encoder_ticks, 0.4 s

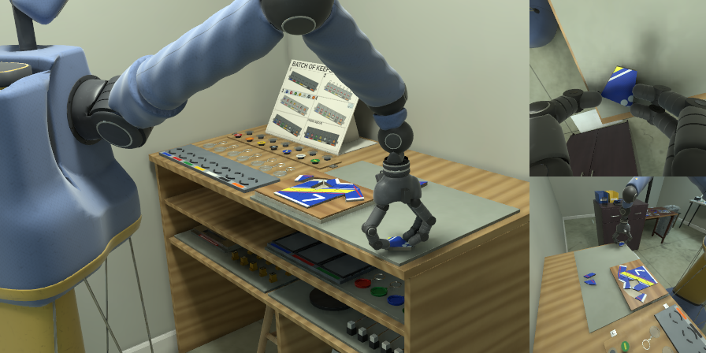R joints 33 125 -66 120 -52 11 145, 276 -804 886, 2 -2 -100, 65 -76 3, 41, tips 0 -34 159, 15 30 161, -15 30 160. Torso joints 629. Base. Camera -1140 -1144 1579, 85 40 -33, 41 -91 -7
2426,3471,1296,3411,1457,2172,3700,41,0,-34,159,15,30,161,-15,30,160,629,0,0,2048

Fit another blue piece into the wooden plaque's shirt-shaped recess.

2408,3480,1368,3430,1426,2198,3633,27,0,-31,158,15,27,160,-15,26,160,629,0,0,2048
